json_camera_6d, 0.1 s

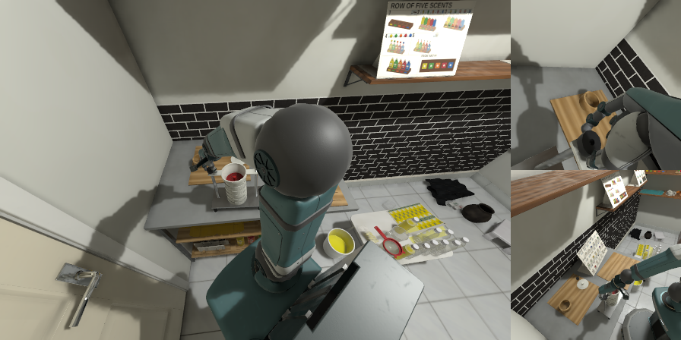R -188 -4 711, 0 66 75, -55 -63 55, 7, tips 1 31 124, 29 60 125, 6 45 69. Base. Head -39 49. Camera 1598, 0 -66 -75
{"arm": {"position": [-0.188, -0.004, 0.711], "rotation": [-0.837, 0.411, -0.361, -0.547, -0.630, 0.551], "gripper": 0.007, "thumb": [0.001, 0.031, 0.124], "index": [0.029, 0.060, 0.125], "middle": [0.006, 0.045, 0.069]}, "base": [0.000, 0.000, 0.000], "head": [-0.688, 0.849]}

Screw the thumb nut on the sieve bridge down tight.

{"arm": {"position": [-0.188, -0.004, 0.711], "rotation": [-0.837, 0.412, -0.361, -0.547, -0.629, 0.552], "gripper": 0.000, "thumb": [0.015, 0.039, 0.121], "index": [0.021, 0.052, 0.121], "middle": [0.006, 0.045, 0.069]}, "base": [0.000, 0.000, 0.000], "head": [-0.687, 0.849]}
